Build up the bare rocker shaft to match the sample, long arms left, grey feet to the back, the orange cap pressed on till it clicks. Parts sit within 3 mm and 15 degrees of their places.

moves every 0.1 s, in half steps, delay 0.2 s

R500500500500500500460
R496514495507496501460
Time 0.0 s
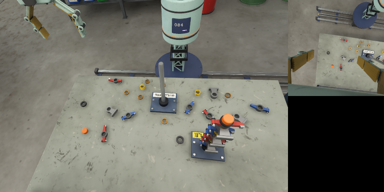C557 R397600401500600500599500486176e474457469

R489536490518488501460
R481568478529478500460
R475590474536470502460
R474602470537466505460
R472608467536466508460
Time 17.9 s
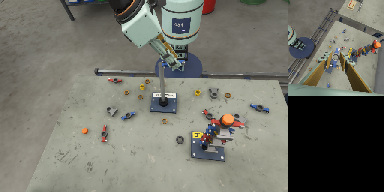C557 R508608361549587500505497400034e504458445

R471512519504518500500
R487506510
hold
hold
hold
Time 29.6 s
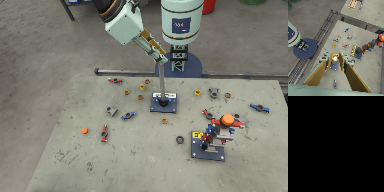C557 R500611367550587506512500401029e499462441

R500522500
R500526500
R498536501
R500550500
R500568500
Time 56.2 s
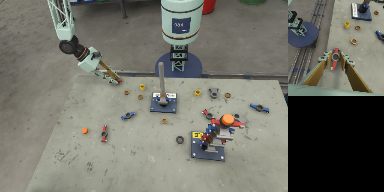C557 R422700417549586491483500402034e421520450

R500442500
R500422500500498500500
R510404493500486500500
R521396488502472499500
R534406478504454498500
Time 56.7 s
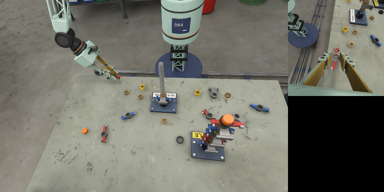C557 R423685416549587492486499401034e428507453

R541422473503444497500
R546440471503438497500
R549448472501438497500
R548456470502438499500
R545458469502438499500
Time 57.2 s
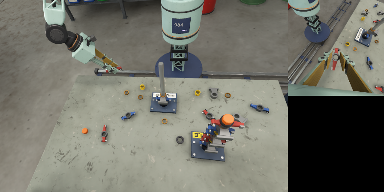C557 R433665410547587515533499405034e445495443

R545460469502438499500
R543460470502440499500
R543458468503440501500
R544458467503440501500
R544456467501440502500
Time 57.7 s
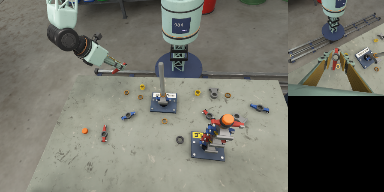C557 R446653401529587539581500441034e465490430

R544454467501440502500
R542450466500440500500
R541450464503440501500
R543444463503442501500
R545442462501442502500
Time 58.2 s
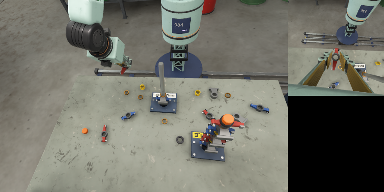C557 R456642394505587548599501487034e488481423

R544436461501440502500
R542432457502440499500
R544428456502442499500
R545426454502442499500
R548424455500440500500
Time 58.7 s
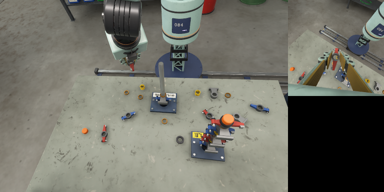C557 R467625383479587544591501541034e511470426

R550424451502440499500
R557432455502442499500
R563446459501442497500
R571472468499442498500
R576494475500442500500
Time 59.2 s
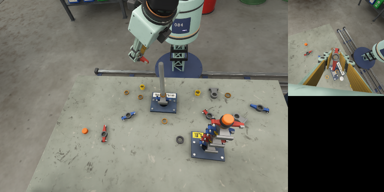C557 R482608371459587528557500582034e530458437

R571512483500448500500
R563518489500458500500
R545516493499472498500
R531512495500482496500
R515506500500490496500
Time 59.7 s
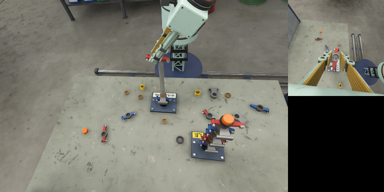C557 R499609367449586509518501598034e543453443

R504500500
hold
hold
hold
hold
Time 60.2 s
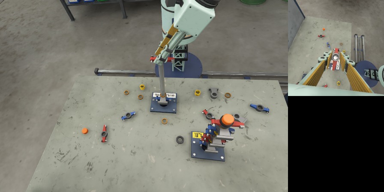C557 R500610367451587506513500599034e543452444

R500506500
R500514500
R500518500
R500518500
R500520500
R500524500
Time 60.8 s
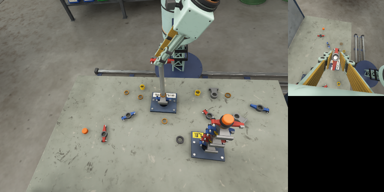C557 R500613367450587507513500599034e543454441

R502536499
R502546499
R500562500
R500570500
R500576500
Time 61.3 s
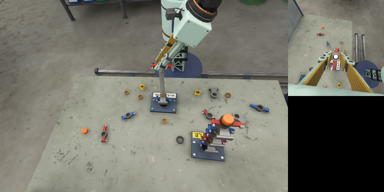C557 R500623367450586507513500599034e543459434

R502576499
R502574499
R500576500
R501574502
R500574500
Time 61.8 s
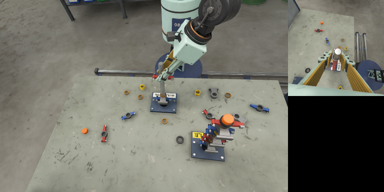C557 R500645367450586507513500599034e543470421

R500576500
R501576502
R503574501
R500568500
R500552500
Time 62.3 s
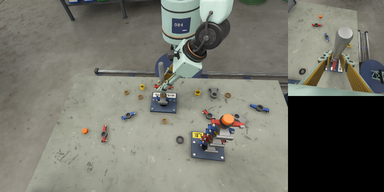C557 R500663367450586507513500599034e543483407

R500534500
R501516502
R500508500499500498523
hold
hold
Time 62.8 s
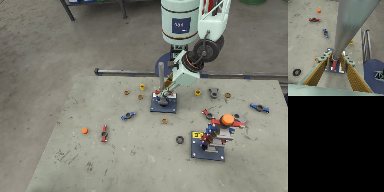C557 R500674367450587507513500599037e543490402

hold
hold
hold
R513486499
R527472497
R550462493
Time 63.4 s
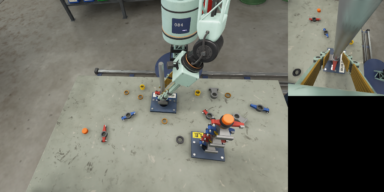C557 R500674367451587507514500599058e543489403

R567466492
R584478497503508501500
R594496504503516501500
R593520511502522499500
R589540522502528499500
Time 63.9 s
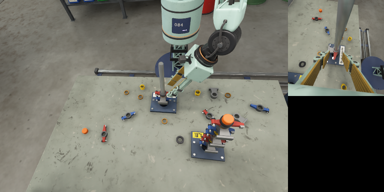C557 R517666366451587508517500599058e556485406

R580556528501532497500
R575566530501534497500
R568570533501534497500
R565572532501534497500
R555564530501530497500
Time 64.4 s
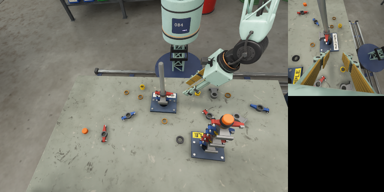C557 R538678372453586520541501591058e570498399

R544552524500526496500
R530538517500518496500
R519526513500512496500
R510514508
R503504501499504498500
